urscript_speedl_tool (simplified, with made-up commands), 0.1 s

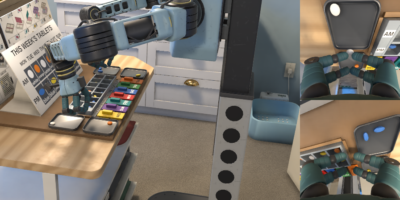R -161 660 1649, 24 96 -13, 45 1 89, 12, tips 19 -14 109, 19 15 109, -19 14 109, -19 -15 109. L -196 658 1249, 30 95 -7, 21 0 98, 5, tips 19 11 110, 19 -11 110, -19 -8 109, -19 7 109. Base. Camera 1492, 2 43 90, 100 -3 0

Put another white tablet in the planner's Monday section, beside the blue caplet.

right: speedl(in_tool([0.028, 0.064, 0.026, -0.11, 0.02, -0.16]), a=5)
right: rq_move(226)
right: set_thumb([0.000, 0.000, 0.000])
right: set_index([0.000, 0.000, 0.000])
right: set_middle([0.000, 0.000, 0.000])
right: set_ring([0.000, 0.000, 0.000])
left: speedl(in_tool([-0.005, 0.080, -0.013, -0.33, 0.23, -1.28]), a=5)
left: rq_move(255)
left: set_thumb([0.000, 0.000, 0.000])
left: set_index([0.000, 0.000, 0.000])
left: set_middle([0.000, 0.000, 0.000])
left: set_ring([0.000, 0.000, 0.000])
set_base([0.000, 0.000, 0.00])
